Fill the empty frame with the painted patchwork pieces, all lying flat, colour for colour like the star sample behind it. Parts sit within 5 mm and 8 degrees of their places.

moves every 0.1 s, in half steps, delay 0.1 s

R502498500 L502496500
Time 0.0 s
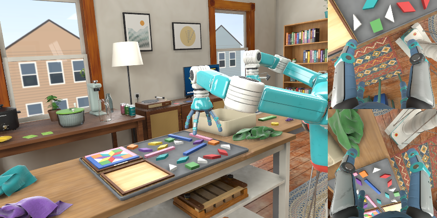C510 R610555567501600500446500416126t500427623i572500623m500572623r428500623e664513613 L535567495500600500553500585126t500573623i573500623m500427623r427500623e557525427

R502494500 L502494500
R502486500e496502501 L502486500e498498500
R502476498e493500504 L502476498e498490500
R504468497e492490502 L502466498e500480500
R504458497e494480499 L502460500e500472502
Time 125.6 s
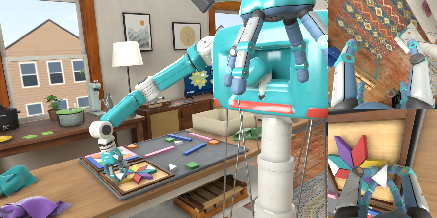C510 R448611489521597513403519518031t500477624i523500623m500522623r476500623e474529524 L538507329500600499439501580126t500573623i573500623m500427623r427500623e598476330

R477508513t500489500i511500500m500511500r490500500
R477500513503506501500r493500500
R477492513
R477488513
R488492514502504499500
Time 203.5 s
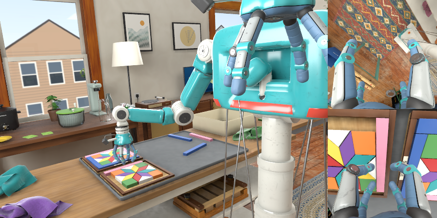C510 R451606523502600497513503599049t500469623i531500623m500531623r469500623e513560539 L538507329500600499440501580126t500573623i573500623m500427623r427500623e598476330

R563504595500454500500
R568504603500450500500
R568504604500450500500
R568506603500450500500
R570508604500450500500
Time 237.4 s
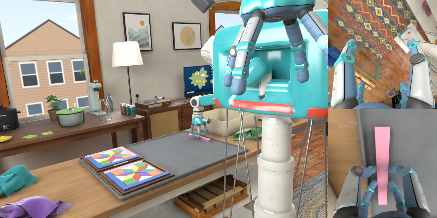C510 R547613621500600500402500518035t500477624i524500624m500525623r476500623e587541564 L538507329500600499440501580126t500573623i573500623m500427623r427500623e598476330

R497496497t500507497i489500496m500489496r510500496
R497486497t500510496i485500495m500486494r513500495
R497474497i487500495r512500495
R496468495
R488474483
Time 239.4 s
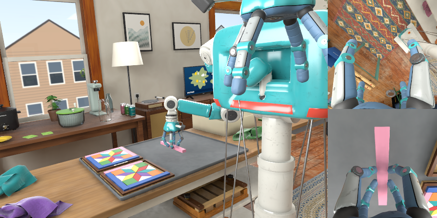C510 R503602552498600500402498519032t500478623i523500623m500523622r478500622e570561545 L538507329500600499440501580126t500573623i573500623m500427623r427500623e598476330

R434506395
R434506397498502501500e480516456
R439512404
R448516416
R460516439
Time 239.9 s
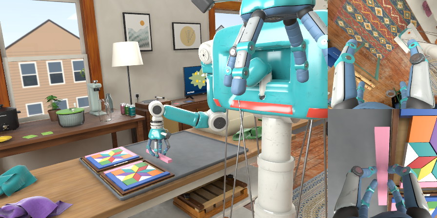C510 R486604525498600499402498520032t500478623i523500623m500523622r478500622e552569531 L538507329500600499439501580126t500573623i573500623m500427623r427500623e598476330

R473514460498500501500
R485514479
R493514492
R497512499
R497510499
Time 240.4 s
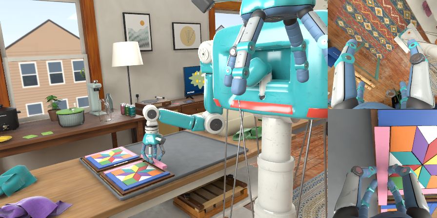C510 R482606518498600499402498520032t500478623i523500623m500523622r478500622e546570526 L538507329500600499439501580126t500573623i573500623m500427623r427500623e598476330

R497508499
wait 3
R497506499
R497510499
hold
Ri488499495r511499495
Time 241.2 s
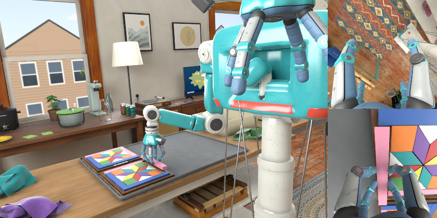C510 R482607518497600499402498520032t500478623i523500623m500523622r478500622e546570526 L538507329500600499440501580126t500573623i573500623m500427623r427500623e598476330

R497506499i488499495r511499495
Ri488499495r511499495
Ri488499495r511499495
R497508497499500498500i488499495r511499495
R497510497i488499495r511499495
R495514497497500499500i488498495r511498495
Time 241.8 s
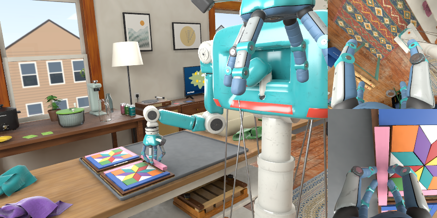C510 R482607518498600499402498520032t500478623i523500623m500523622r478500622e546570526 L538507329500600499440501580126t500573623i573500623m500427623r427500623e598476330

R495518497i488498495r511498496
R496514493i488498495r511498496
R496510487i488498495r511498496
R496508487i488498495r511498495
Ri488498495r511498495
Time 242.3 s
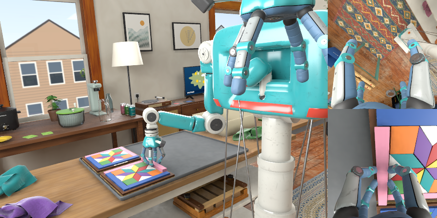C510 R481609517498600498402499520032t500478623i523500623m500523622r478500622e546570525 L538507329500600499440501580126t500573623i573500623m500427623r427500623e598476330

R496506495i488498495r511498495
Ri488498495r511498496
Ri488498495r511498496
Ri488498495r511498496
Ri488498495r511498496
Ri488498495r511498496
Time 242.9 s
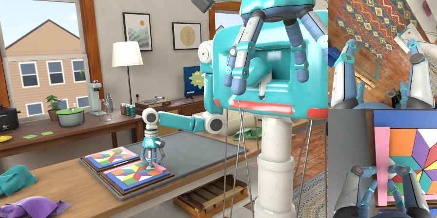C510 R481610516498600498402499520032t500478623i522500623m500523622r478500622e546570524 L538507329500600499440501580126t500573623i573500623m500427623r427500623e598476330

Ri488498495r511498496
Ri488498495r511498496
Rt500507497i490498496m500491496r509498496
Rt500503499i496499499m500496499r504499499
Rt500499500i501500500m500501500r499500500
Rt500498500i502500500m500502500r498500500
Rt500497500i503500500m500503500r497500500
Rt500496500i504500500m500504500r496500500
Rt500495500i506500500m500505500r494500500
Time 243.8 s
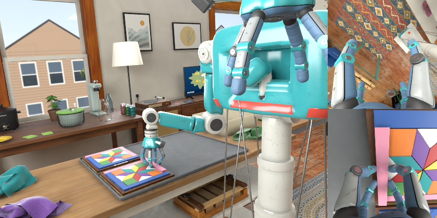C510 R481610516498600498402499520038t500474623i526500623m500526623r475500623e546570524 L538507329500600499440501580126t500573623i573500623m500427623r427500623e598476330

Ri504500500r496500500
hold
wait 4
R497504499
R497502499
R497494499
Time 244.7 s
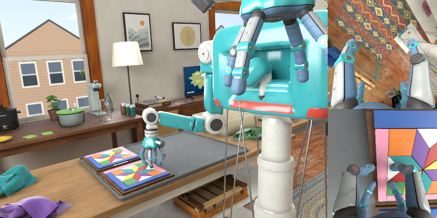C510 R481609516498600498402499520047t500470623i530500623m500530623r470500623e546570524 L538507329500600499440501580126t500573623i573500623m500427623r427500623e598476330

R497486497
R497472497
R498462501
R503468516
R509482535501500497500
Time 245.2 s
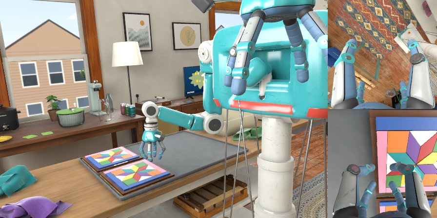C510 R482601517498600498402499520047t500470623i530500623m500530623r470500623e544570525 L538507329500600499440501580126t500573623i573500623m500427623r427500623e598476330

R518486566
R527482594501500497500
R531476608
R530476604501500497500e582464594
R524482583503500497500e578458597
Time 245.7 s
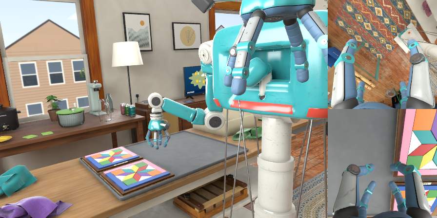C510 R489594539499600499402500520047t500470623i530500623m500530623r470500623e549568536 L538507329500600499440501580126t500573623i573500623m500427623r427500623e598476330

R515490556e573460580
R506498527e565472547
Re557482522
hold
hold
hold
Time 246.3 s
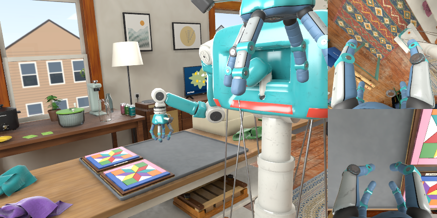C510 R492591550500600501402500520047t500470623i530500623m500530623r470500623e553562551 L538507329500600499440501580126t500573623i573500623m500427623r427500623e598476330

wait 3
R497508497
hold
R497506497
hold
hold
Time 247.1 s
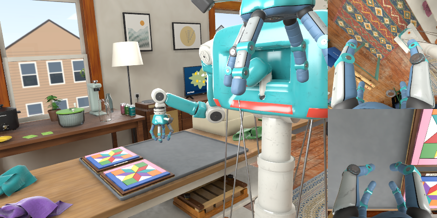C510 R492591549500600501402500520047t500470623i530500623m500530623r470500623e553563551 L538507329500600499440501580126t500573623i573500623m500427623r427500623e598476330

hold
hold
hold
hold
hold
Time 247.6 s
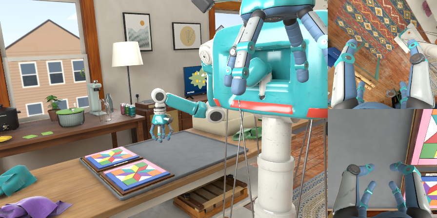C510 R492591549500600501402500520047t500470623i530500623m500530623r470500623e553563551 L538507329500600499440501580126t500573623i573500623m500427623r427500623e598476330

done
